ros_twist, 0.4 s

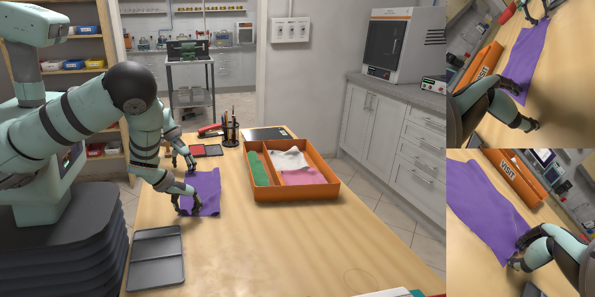R 402 -76 929, 0 3 -100, 100 3 0, 26, tips 13 20 104, 18 59 105, 3 59 105. L 391 200 925, -5 4 -100, -76 64 6, 63, tips 12 -1 104, 18 -77 105, 4 -77 105. Base. Camera 432 -791 1448, 11 90 -41, 99 -13 -3

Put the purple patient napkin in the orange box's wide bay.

right_twist: {linear: {x: -0.005, y: -0.002, z: 0.067}, angular: {x: 0.03, y: 0.00, z: -0.06}}
right_gripper: {position: 0.027}
right_thumb: {thumb_x: 0.000, thumb_y: 0.000, thumb_z: 0.000}
right_index: {index_x: 0.000, index_y: 0.000, index_z: 0.000}
right_middle: {middle_x: 0.000, middle_y: 0.000, middle_z: 0.000}
left_twist: {linear: {x: 0.007, y: -0.004, z: 0.055}, angular: {x: -0.04, y: -0.04, z: -0.12}}
left_gripper: {position: 0.063}
left_thumb: {thumb_x: 0.000, thumb_y: 0.000, thumb_z: 0.000}
left_index: {index_x: 0.000, index_y: 0.000, index_z: 0.000}
left_middle: {middle_x: 0.000, middle_y: 0.000, middle_z: 0.000}
cmd_vel: {linear: {x: 0.000, y: 0.000}, angular: {z: 0.000}}
